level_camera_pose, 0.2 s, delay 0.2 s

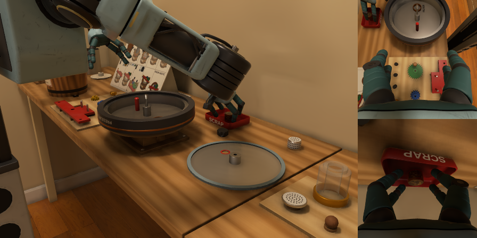R 156 366 1000, 28 86 42, -78 -6 63, 53, tips 18 -35 131, 19 34 131, -19 34 131, -19 -35 131. L -245 195 1091, 39 74 -54, -81 0 -58, 112, tips 19 66 131, 19 -66 131, -19 -66 131, -19 66 131. Base. Camera 1202, -1 36 93, 100 2 0
R539591500528586542422494563053t500500500i500500500m500500500r500500500 L439549523539574446419500442112t500500500i500500500m500500500r500500500 B500500500

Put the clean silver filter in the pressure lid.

R545580492529587540423497564053 Lm500501500
